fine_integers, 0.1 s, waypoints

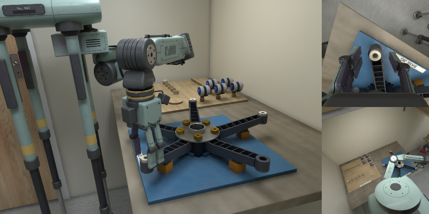R 262 -555 105, 0 0 -100, -48 88 0, 61. Base. Camera 181 -1066 419, 23 91 -35, 96 -26 -6
26217,-55461,10478,7738,-30444,10,6090,0,0,0

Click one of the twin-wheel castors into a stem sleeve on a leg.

26207,-55472,10562,7621,-30515,-21,6297,-79,-33,5
